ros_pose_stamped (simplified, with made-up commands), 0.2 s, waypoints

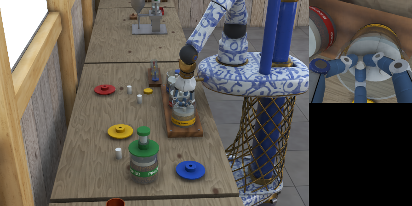R 327 293 895, 2 -21 -98, 30 93 -20, 9, tips 0 -13 145, 11 7 145, -11 6 146. Base. Camera 528 1893 1749, -4 -88 -47, -100 5 0
pose: {position: {x: 0.3268, y: 0.2930, z: 0.8945}, orientation: {x: 0.151, y: 0.983, z: -0.105, w: 0.029}}
gripper: {position: 0.0091}
thumb: {thumb_x: 0.0000, thumb_y: -0.0128, thumb_z: 0.1455}
index: {index_x: 0.0106, index_y: 0.0067, index_z: 0.1454}
middle: {middle_x: -0.0107, middle_y: 0.0062, middle_z: 0.1457}
base: {forward: 0.0000, left: 0.0000, turn_left: 0.000}

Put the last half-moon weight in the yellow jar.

pose: {position: {x: 0.3268, y: 0.2932, z: 0.8933}, orientation: {x: 0.151, y: 0.983, z: -0.104, w: 0.029}}
gripper: {position: 0.0117}
thumb: {thumb_x: 0.0000, thumb_y: 0.0078, thumb_z: 0.1336}
index: {index_x: -0.0142, index_y: -0.0083, index_z: 0.1264}
middle: {middle_x: 0.0151, middle_y: -0.0088, middle_z: 0.1259}
base: {forward: 0.0002, left: -0.0002, turn_left: 0.000}
